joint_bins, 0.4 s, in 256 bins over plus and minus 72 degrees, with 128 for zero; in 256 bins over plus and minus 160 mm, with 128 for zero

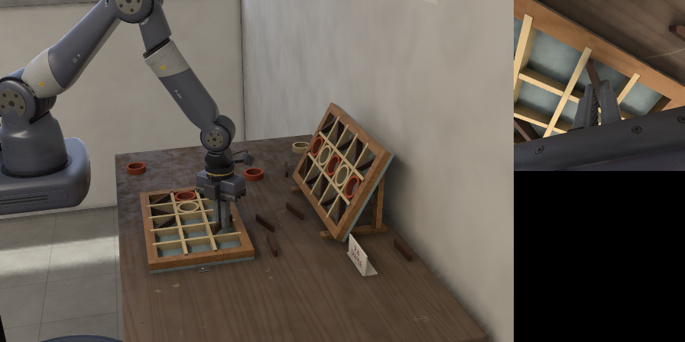R joints 22 57 89 0 33 -67, 478 -167 43, 0 0 -100, 71 -71 0, 7. Torso joints 587. Base. Camera 283 -1470 755, 19 89 -41, 98 -22 -2

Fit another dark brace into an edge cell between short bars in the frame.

128 129 128 128 128 128 0 128 128 128 128
